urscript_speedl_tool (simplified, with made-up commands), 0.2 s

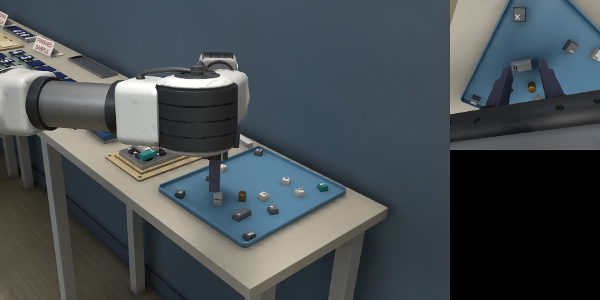R -3 542 946, 0 100 1, 0 -1 100, 40. Base. Camera 593, 1 45 89, 100 -3 0

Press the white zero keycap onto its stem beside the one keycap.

speedl(in_tool([-0.022, -0.031, 0.027, 0.00, -0.01, 0.12]), a=5)
rq_move(162)
set_base([0.000, 0.000, 0.00])
